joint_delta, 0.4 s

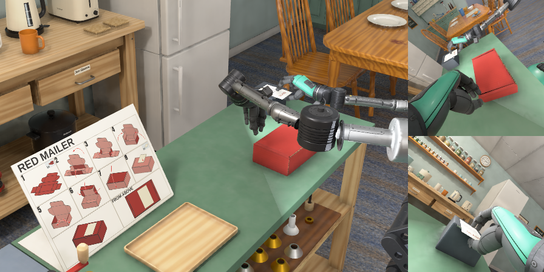R joints 33 40 -32 89 -38 -27 84, 700 -289 903, 78 -5 -62, 62 -4 79, 25, tips 15 27 125, 24 67 125, 6 67 125, -10 40 66, -22 39 60. L joints 99 28 -92 52 129 -79 -63, 594 114 964, -15 -1 -99, -6 100 0, 8, tips 15 -35 125, 21 -58 125, 4 -59 125, -12 -59 122, -28 -61 109. Torso joints 234. Base. Camera -76 1454 1805, 47 -72 -50, -83 -55 1

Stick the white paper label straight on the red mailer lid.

R497505500509506496497486t500508500i500492501m500492500r500500499l500500499 Lt500500500i500500500m500500500r500500500l501500500 B500500500
